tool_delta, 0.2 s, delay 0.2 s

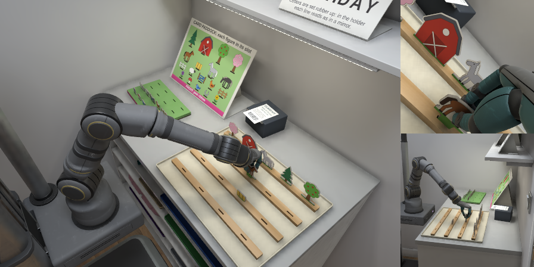R 153 715 599, 7 100 5, 81 -9 59, 0, tips 13 33 104, 17 43 105, 4 44 105. Base. Camera 769, -1 68 73, 100 1 0

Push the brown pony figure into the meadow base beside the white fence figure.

R500502482500500500501t502513495i500491496m500496498 B500500500
